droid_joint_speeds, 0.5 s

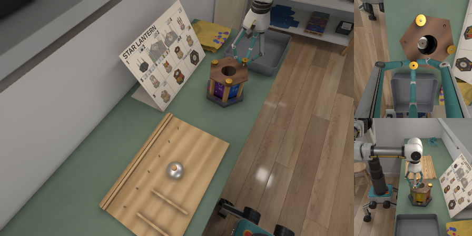R joints 76 90 -77 91 -90 87 -150, 413 -558 166, 0 0 -100, 87 -50 0, 19, tips 0 -15 199, 15 9 199, -14 9 199. Torso joints 372. Base. Camera 312 67 706, 33 -41 -85, -86 -51 -8

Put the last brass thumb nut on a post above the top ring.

[-0.01, 0.00, 0.00, -0.01, 0.00, -0.01, 0.00, 0.97, 0.000, 0.000, 0.000, 0.000, 0.000, 0.000, 0.000, 0.000, 0.000, 0.000, 0.000, 0.000, 0.000]
